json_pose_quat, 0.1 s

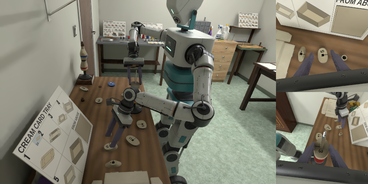R 351 61 202, -4 72 -69, 100 6 0, 55. L 497 397 56, 37 13 -92, 34 -94 0, 66. Base. Camera 472 1015 667, -13 -87 -48, -99 11 7
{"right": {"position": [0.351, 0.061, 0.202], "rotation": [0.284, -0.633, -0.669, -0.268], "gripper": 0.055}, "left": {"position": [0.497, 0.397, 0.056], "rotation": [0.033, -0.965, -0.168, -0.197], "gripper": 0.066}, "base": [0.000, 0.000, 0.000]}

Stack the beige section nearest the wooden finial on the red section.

{"right": {"position": [0.351, 0.061, 0.171], "rotation": [0.283, -0.633, -0.668, -0.268], "gripper": 0.046}, "left": {"position": [0.498, 0.397, 0.056]}}
